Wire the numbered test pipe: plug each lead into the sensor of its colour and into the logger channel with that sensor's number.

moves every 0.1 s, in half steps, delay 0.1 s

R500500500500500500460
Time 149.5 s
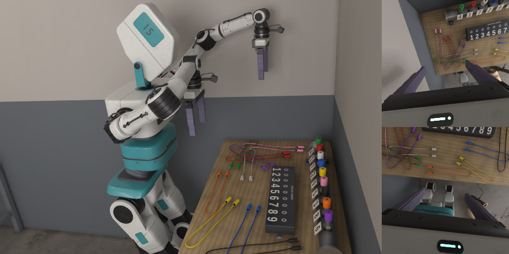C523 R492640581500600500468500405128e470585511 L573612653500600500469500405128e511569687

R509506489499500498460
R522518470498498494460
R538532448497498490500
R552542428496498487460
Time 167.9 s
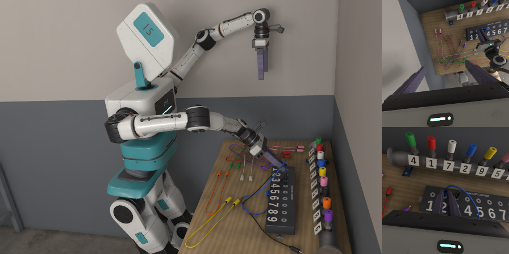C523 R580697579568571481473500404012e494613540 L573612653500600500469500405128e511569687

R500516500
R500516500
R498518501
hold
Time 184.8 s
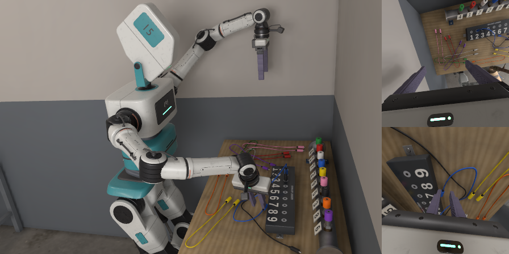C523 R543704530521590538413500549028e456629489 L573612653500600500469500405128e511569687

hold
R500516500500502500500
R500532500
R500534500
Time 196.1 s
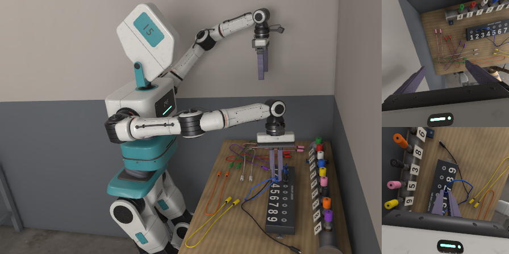C523 R561677531497598479401500511012e490611528 L574612653500600500469500405128e511569687

R556480530473446496500
R558480530475446493500
R559480531474446490500
R561480533475446487500
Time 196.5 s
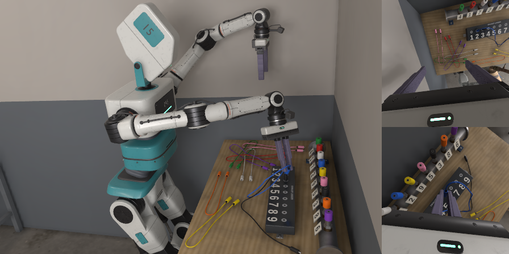C523 R573672538512591461405500470012e493610541 L574612653500600500469500405128e511569687

R562480535477446487500
R564482534478446484500
R566484535481446481500
R566484535482446478500
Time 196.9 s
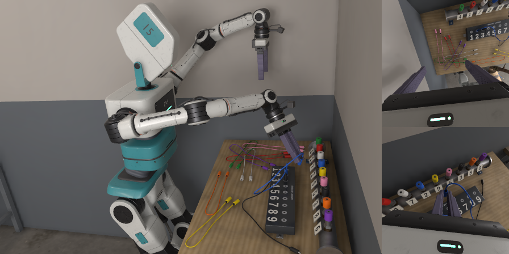C523 R587668545539581455425500434012e493608543 L573612653500600500469500405128e511569687

R564486534484446478500
R560490529489452478500
R554496523492460482500
R544504513493468485500
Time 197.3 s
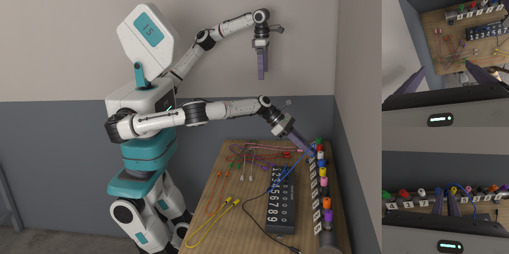C523 R601665552567567468456500410012e492607537 L573612653500600500469500405128e511569687

R535510505496476489500
R521508500500488494500
hold
R500500500500500500500
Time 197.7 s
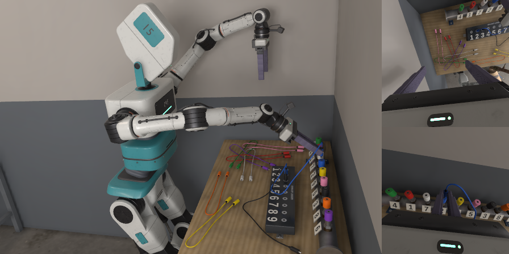C523 R609667554577560479473500404012e492610534 L574612653500600500469500405128e511569687

hold
R500500500
R501506502
R499514503
R499518503
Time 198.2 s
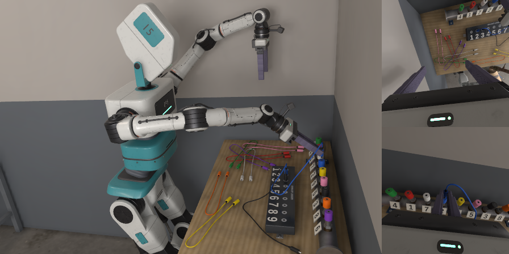C523 R609667554577560479473500404012e492611535 L573612653500600500469500405128e511569687

R500518500
R500516500
R500518500
R500520500
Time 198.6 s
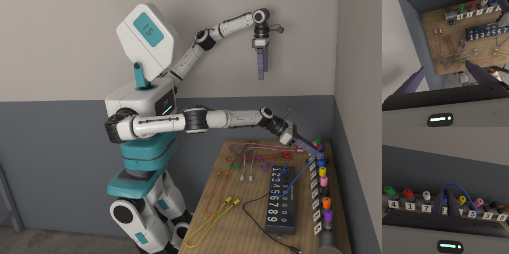C523 R609670555578559478473500404012e492612535 L573612653500600500469500405128e511569687

hold
hold
hold
R496522501
R496530501
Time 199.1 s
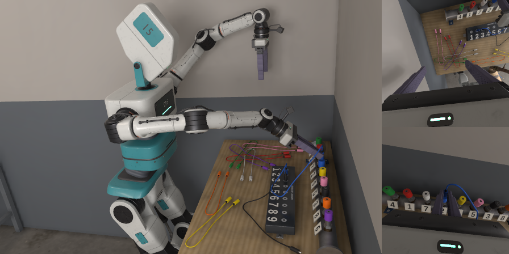C523 R609671554578559478473500404012e492613535 L573612653500600500469500405128e511569687

R496538501
R496542501
R498542501
R498538501
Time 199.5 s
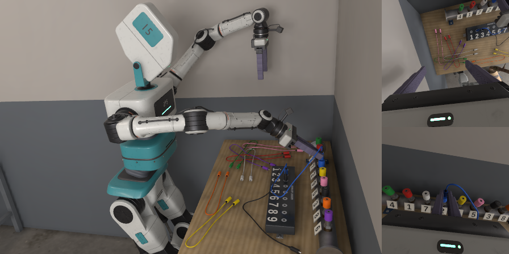C523 R609671554579557478473500404013e492614535 L573612653500600500469500405128e511569687

R498518501
R498506501
R498502501
hold
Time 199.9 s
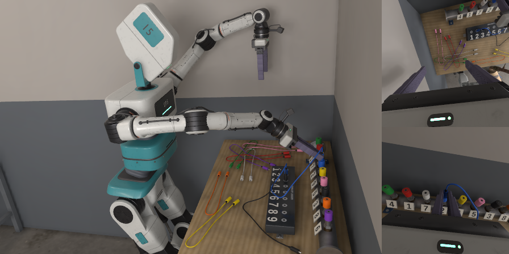C523 R609672554578559478473500404013e492614535 L573612653500600500469500405128e511569687

hold
R498502501501500502515
hold
hold
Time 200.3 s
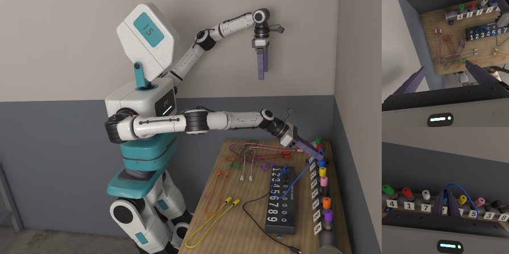C523 R609672554577560479473500404013e492614535 L573612653500600500469500405128e511569687

hold
hold
hold
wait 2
R484490501
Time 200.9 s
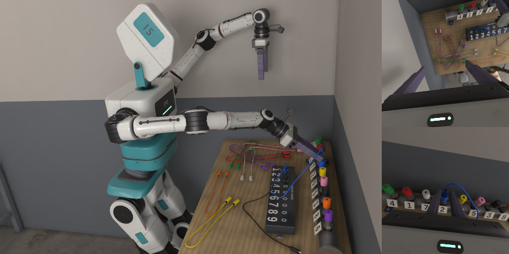C523 R609672554577561479473500404027e492614535 L573612653500600500469500405128e511569687

R465482501e486468469
R446484484e475458449
R436494460
R437508434501504502500
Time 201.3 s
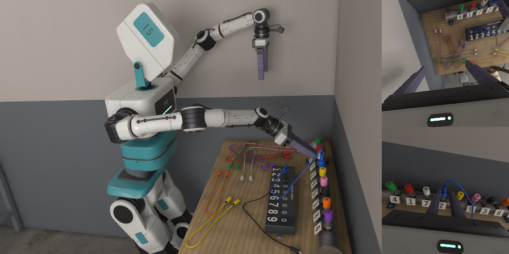C523 R602669553577560479473500404027e489608529 L573612653500600500469500405128e511569687

R439518417501510504500
R445526408501516504500
R450530405501518504500
R453534402502520506500
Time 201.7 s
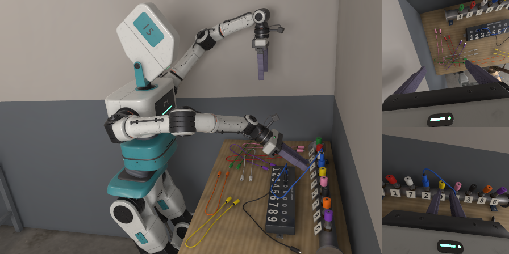C523 R589672537575561474467500406027e481605513 L573612653500600500469500405128e511569687

R456534403502520506500
R458534402502518506500
R460536404502518506500
R460538404502520506500
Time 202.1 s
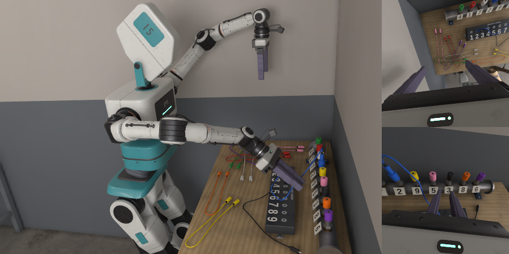C523 R579680515568565465454500411027e473607503 L574612653500600500469500405128e511569687

R460538404503520503500e472508473
R461540405503518503500e473510475
R462542407501518504500
R463550411502518506500
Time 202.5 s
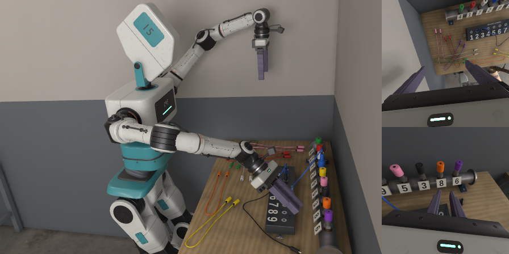C523 R570688494560567457442501419027e467610497 L573612653500600500469500405128e511569687

R467552418504518505500
R475552443503516503500
R484544470503514501500
R494526487
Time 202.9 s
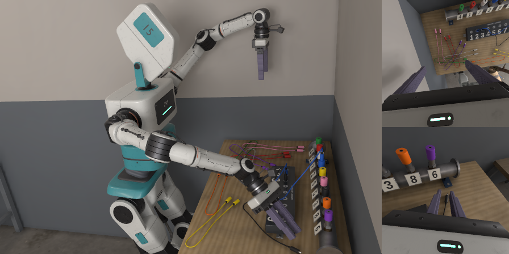C523 R563700477552570451432500427027e464616494 L573612653500600500469500405128e511569687

hold
hold
hold
hold
R500516500
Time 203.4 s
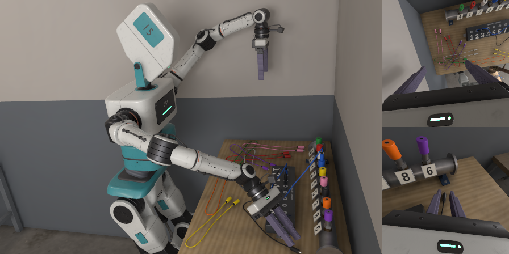C523 R562703475550571450429500429027e465618494 L573612653500600500469500405128e511569687

R498532501
R498536501
R500528500500498500500
R500518500
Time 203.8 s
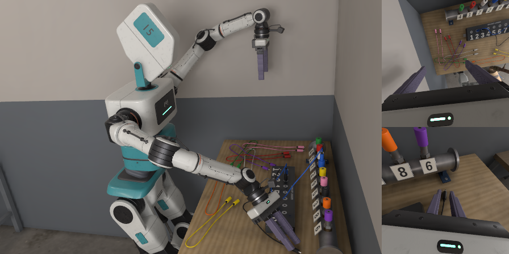C523 R562708475550571450429500429027e466621495 L574612653500600500469500405128e511569687

R500510500
R500506500
hold
hold
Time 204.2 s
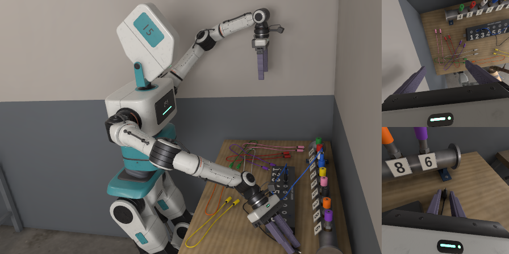C523 R562711475551571450430500429027e466622495 L573612653500600500469500405128e511569687

R500502500500500500473
hold
hold
hold
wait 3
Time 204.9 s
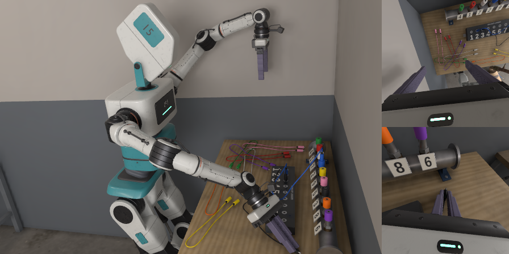C523 R562711475551570450430500429012e466622495 L573612653500600500469500405128e511569687

hold
R501486502
R501470502501502502500
R499460498504510505500
R497460497509518508500e503488503
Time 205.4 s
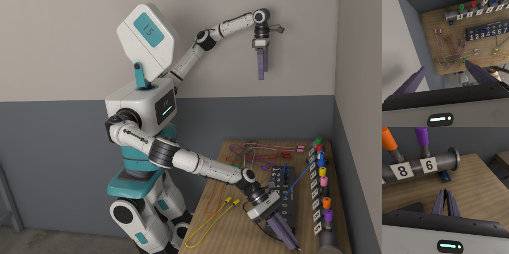C523 R562707475549571450429500430012e466621495 L573612653500600500469500405128e511569687

R493460498514526510500e514490510
R490460501517536513500e524486522
R490450509524544515500
R487446513528548516500
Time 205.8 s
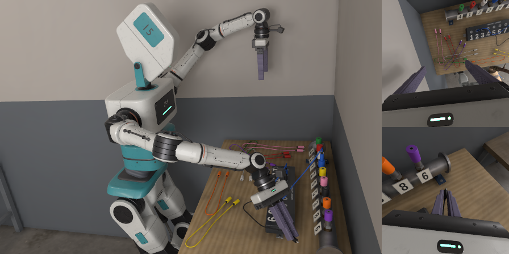C523 R560697476531581450415500448012e469617497 L573612653500600500469500405128e511569687

R487444519530548514500
R487446525531550511500
R489446531533550506500
R490448535532550502500
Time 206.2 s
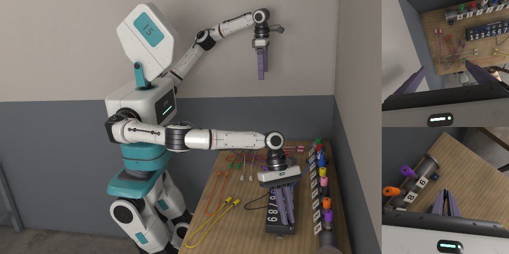C523 R558685480506593464401500483012e478614507 L573612653500600500469500405128e511569687

R488452542532550500500
R489458550533550498500
R493464555532550494500
R496468558531550492500
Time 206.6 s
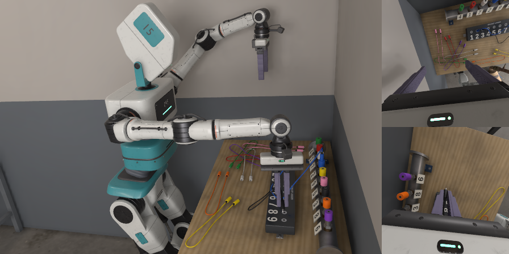C523 R555675491498599488402501522012e484612516 L574612653500600500469500405128e511569687

R506470557532550488500
R520470556530550484500
R537474549530550482500
R551478540527550481500
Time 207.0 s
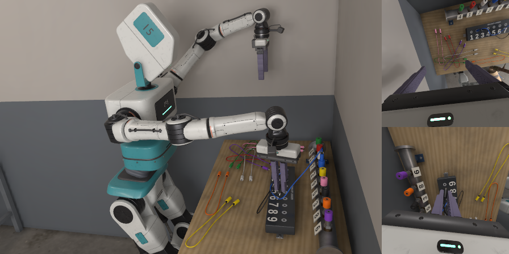C523 R558668503508599511418501557012e480610510 L573612653500600500469500405128e511569687

R561484526524550477500
R569488513521550474500
R573490506520550470500
R574492501517550469500
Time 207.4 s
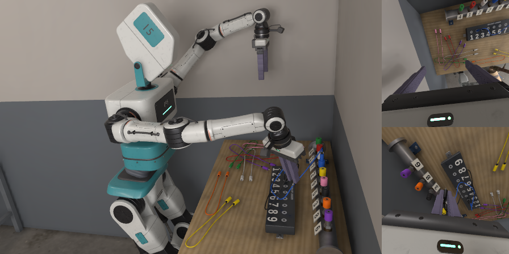C523 R572665508531593521445500584012e478611508 L573612653500600500469500405128e511569687

R573494497513550468500
R572496494510550467500
R565500492507544468500
R554504493504538473500
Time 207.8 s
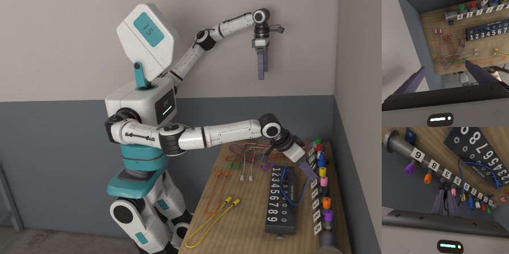C523 R588664508558580512480500598012e474614503 L573612653500600500469500405128e511569687

R540514493502530480500
R526520496501522485500
R514514498499512492500
hold
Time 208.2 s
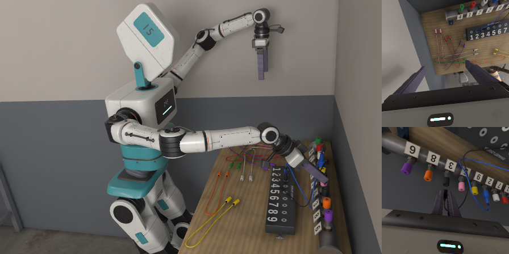C523 R596667507570571500500500600012e473616502 L574612653500600500469500405128e511569687

hold
R500500500500500500500
R500500500
hold
R498508501
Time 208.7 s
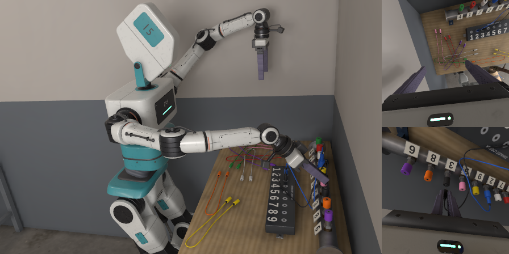C523 R596667507570571499501500600012e473616502 L573612653500600500469500405128e511569687

R497516499e495502497
R497520499e495502497
R500516500e500506500
R500516500e498504501
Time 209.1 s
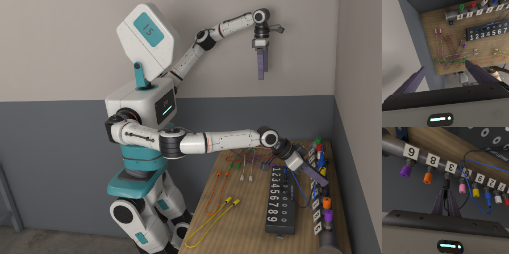C523 R595670506570571499501500600012e473617502 L574612653500600500469500405128e511569687

R500518500
R498518501
hold
hold
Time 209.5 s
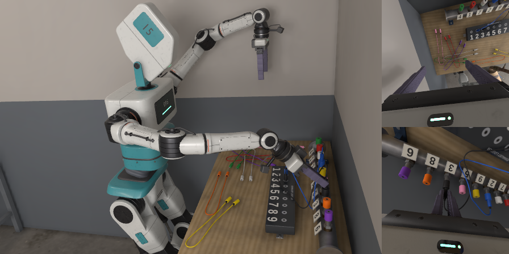C523 R596670507572570499501500600012e473617502 L573612653500600500469500405128e511569687

R497520499
R497522499
R497524499
R497526499
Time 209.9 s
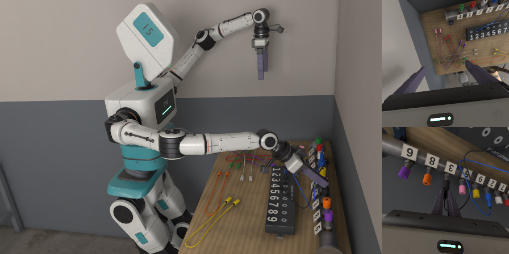C523 R596671507572570500501500600012e473618502 L573612653500600500469500405128e511569687

hold
R497526499
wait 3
R497528499
R497534499
R497540499
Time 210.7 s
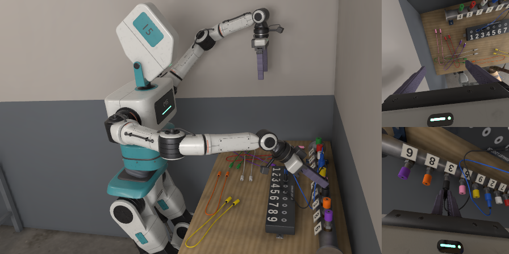C523 R596671507572569500501500600012e473618501 L573612653500600500469500405128e511569687

R497540499
R497538499
R497526499
R500516500
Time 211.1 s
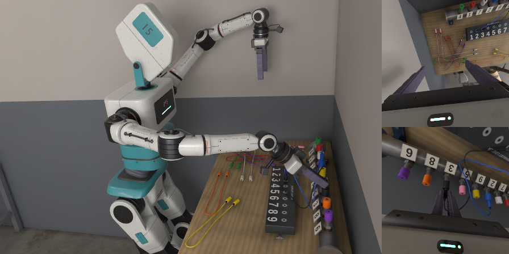C523 R596671507573568500501500600012e473618501 L573612653500600500469500405128e511569687

R500512500
hold
hold
R499522498501500508500
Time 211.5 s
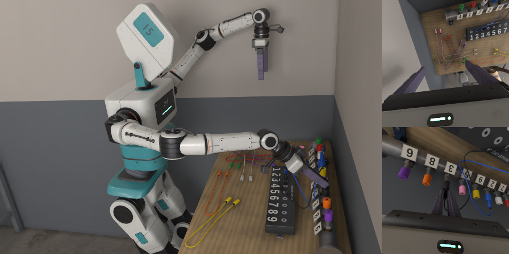C523 R596671507571570499501500600012e473618502 L573612653500600500469500405128e511569687

R499530498501500516500
R501536497499500521500
R500538500498500520500
R500540500499500515500
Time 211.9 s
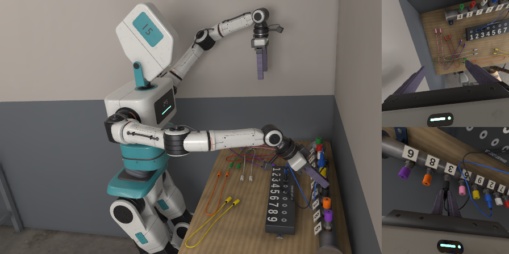C523 R596671507565576500501500600012e477618506 L573612654500600500469500405128e511569687

R497538499
R499526498501500508500
R499514498
R500512500
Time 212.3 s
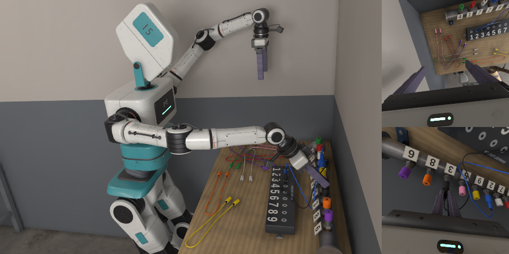C523 R596671507563577500501500600012e479617508 L573612653500600500469500405128e511569687

hold
hold
hold
R497520497499500490500
R495530497498500475500
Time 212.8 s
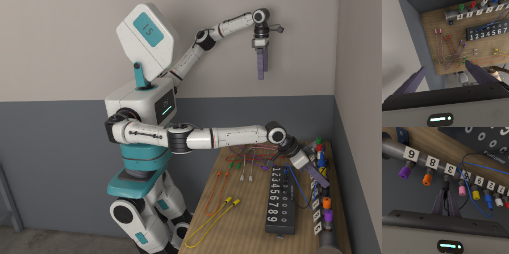C523 R596671507562578500501500600012e479617509 L573612653500600500469500405128e511569687

R492534496501500470500
R491538499501500477500
R494536500501500489500
R494532500
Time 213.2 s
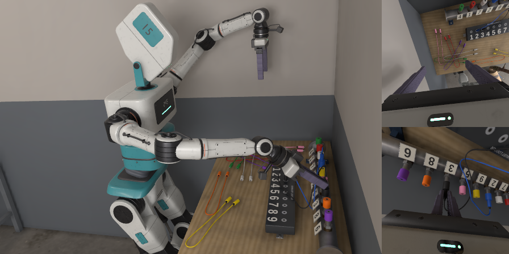C523 R596672507579561499501500600012e469619498 L573612653500600500469500405128e511569687

R496522499
R496510499
R496508499
hold
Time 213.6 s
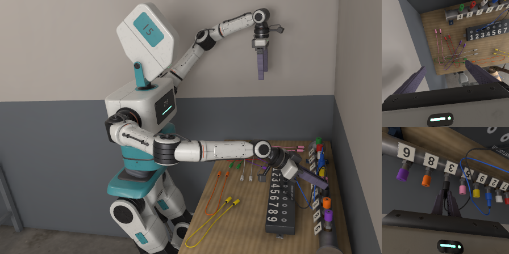C523 R596672507580560500501500600012e468620497 L573612653500600500469500405128e511569687

R496506499
hold
R496508499
R496518499
R494526500498500501500
